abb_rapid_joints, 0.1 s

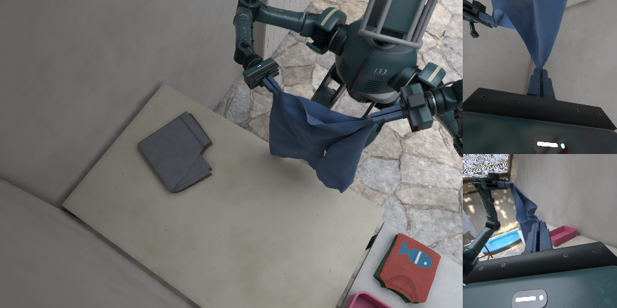R joints 109 63 -87 101 1 31 -69, 497 -131 496, 32 93 16, 95 -32 -2, 4. L joints 122 42 -54 81 -80 79 -169, 475 160 636, 68 -65 -35, 69 73 -1, 3. Torso joints 338. Base. Camera 1043 190 1498, -27 -27 -92, -65 76 -4
T_ROB_R: MoveAbsJ [109.2,62.6,-87.0,100.9,0.7,30.7,-69.1], vmax, fine, tool0;
T_ROB_R: g_MoveTo 3.5;
T_ROB_L: MoveAbsJ [122.0,42.0,-53.9,80.6,-79.8,79.2,-169.0], vmax, fine, tool0;
T_ROB_L: g_MoveTo 3.0;
Set_torso [338.2];
Set_base [0.0,0.0,0.0];

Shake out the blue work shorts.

T_ROB_R: MoveAbsJ [123.5,59.9,-97.0,96.9,-9.9,32.0,-52.9], vmax, fine, tool0;
T_ROB_R: g_MoveTo 0.0;
T_ROB_L: MoveAbsJ [122.5,42.4,-55.8,80.5,-82.8,80.1,-167.6], vmax, fine, tool0;
T_ROB_L: g_MoveTo 2.7;
